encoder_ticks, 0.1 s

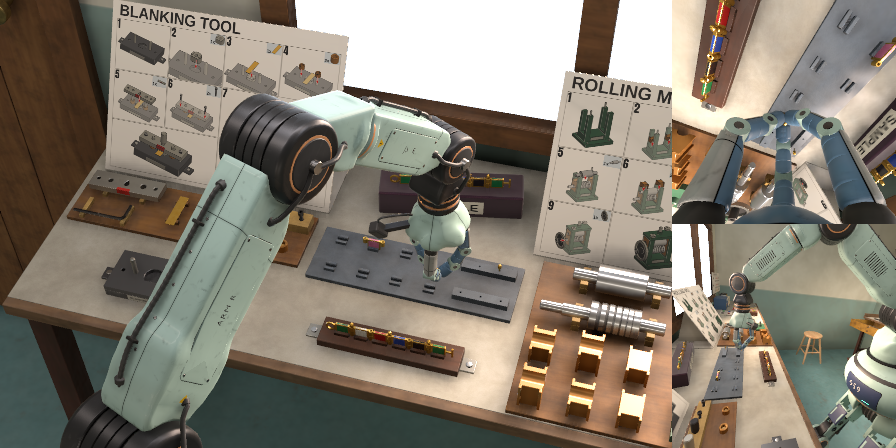R joints 30 38 86 6 48 -26, 473 -286 877, 1 0 -100, 99 -14 1, 1, tips 0 -7 146, 8 4 146, -8 4 146. Torso joints 255. Camera -641 -396 2171, 67 16 -73, 18 -98 -5
2392,2483,3027,2121,2593,1750,1,0,-7,146,8,4,146,-8,4,146,255

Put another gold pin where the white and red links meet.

2378,2415,3163,2126,2529,1754,0,0,0,142,-4,-1,140,4,-1,140,255
